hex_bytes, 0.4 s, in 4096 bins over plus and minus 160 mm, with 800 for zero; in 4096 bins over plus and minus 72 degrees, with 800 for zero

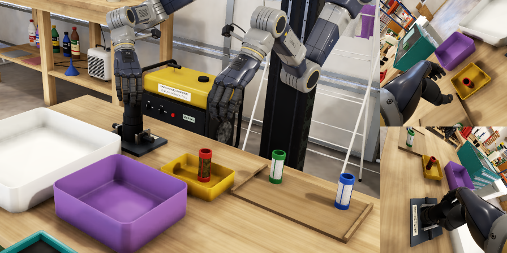R -144 487 1287, 0 100 0, 29 0 -96, 41, tips 15 20 124, 22 75 126, 4 77 126, -13 69 121, -27 71 109. L 106 421 1051, -1 100 1, 70 0 72, 56, tips 15 -11 125, 21 -83 126, 3 -82 126, -13 -83 122, -27 -84 109. Base. Camera 1429, 2 41 91, 100 -5 0

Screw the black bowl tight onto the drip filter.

8038158068027FAC71BBB7FE7E580D80380D80180D8198018008008008008008007FC7FC80380080080068E800800800800800800800800800800800800800800800800800800
